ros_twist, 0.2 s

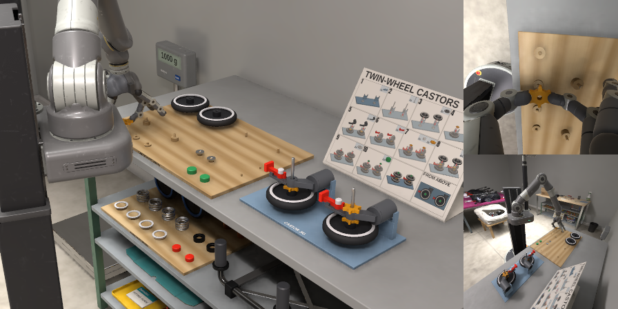R 245 485 45, 6 3 -100, 93 35 7, 28, tips 0 -29 158, 30 118 163, 0 22 160, -30 117 163. Base. Camera -78 -1482 907, 29 85 -44, 95 -32 0

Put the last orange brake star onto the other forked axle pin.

twist: {linear: {x: 0.083, y: -0.147, z: 0.131}, angular: {x: 0.00, y: 0.00, z: 0.00}}
gripper: {position: 0.013}
thumb: {thumb_x: 0.000, thumb_y: 0.000, thumb_z: 0.000}
index: {index_x: 0.000, index_y: -0.008, index_z: 0.006}
middle: {middle_x: 0.000, middle_y: 0.000, middle_z: 0.000}
ring: {ring_x: 0.000, ring_y: -0.015, ring_z: 0.012}
cmd_vel: {linear: {x: 0.000, y: 0.000}, angular: {z: 0.00}}
